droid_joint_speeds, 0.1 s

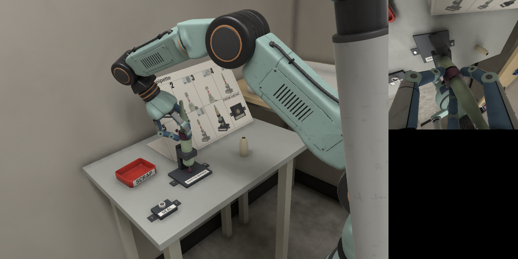R joints -5 32 68 -20 93 143, 495 -35 918, -35 -35 -87, -61 -62 50, 35, tips 0 -26 146, 21 13 146, -23 13 147. Torso joints 132. Base. Camera -106 541 1351, 62 -64 -46, -75 -65 -10

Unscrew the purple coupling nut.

[-0.26, -0.58, 1.07, -0.69, -1.08, -1.21, 0.86, 0.000, 0.000, 0.000, 0.000, 0.000, 0.000, 0.000, 0.000, 0.000, 0.000, 0.000, 0.000, 0.00]
